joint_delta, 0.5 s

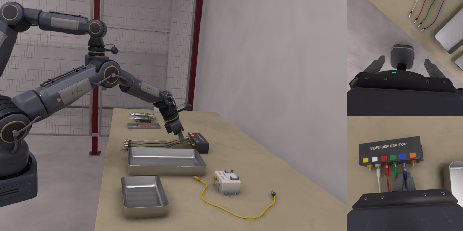R joints -9 69 -20 45 -24 44 50, 763 -238 32, 44 -24 -86, -56 -83 -5, 9. L joints -37 34 3 73 -17 87 42, 445 -16 270, 0 0 -100, 0 -100 0, 110. Torso joints 508. Camera -132 -1063 434, 68 69 -23, 72 -69 8

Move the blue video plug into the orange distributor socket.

R499500501500501503501491 L501503500497500501498500
